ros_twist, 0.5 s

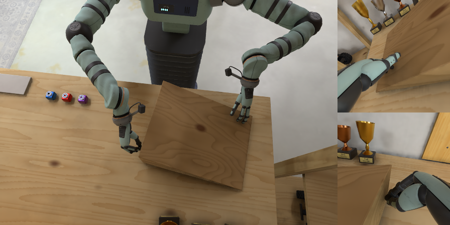R 671 -56 66, 14 56 -81, 96 -29 -4, 0, tips 11 39 103, 19 42 105, 3 43 105. L 455 296 28, 3 -19 -98, -94 -34 4, 12, tips 58 -74 73, 24 -93 100, 2 -105 104. Camera 820 71 819, -36 -5 -93, -13 99 -1

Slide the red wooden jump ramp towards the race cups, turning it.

right_twist: {linear: {x: 0.118, y: -0.059, z: -0.001}, angular: {x: 0.11, y: -0.20, z: -0.22}}
right_gripper: {position: 0.000}
right_thumb: {thumb_x: -0.002, thumb_y: -0.002, thumb_z: -0.001}
right_index: {index_x: 0.002, index_y: 0.001, index_z: 0.001}
right_middle: {middle_x: -0.002, middle_y: 0.001, middle_z: 0.000}
left_twist: {linear: {x: -0.060, y: -0.142, z: 0.001}, angular: {x: 0.00, y: 0.01, z: -0.47}}
left_gripper: {position: 0.000}
left_thumb: {thumb_x: 0.000, thumb_y: 0.000, thumb_z: 0.000}
left_index: {index_x: 0.001, index_y: 0.002, index_z: 0.001}
left_middle: {middle_x: 0.003, middle_y: 0.013, middle_z: 0.003}
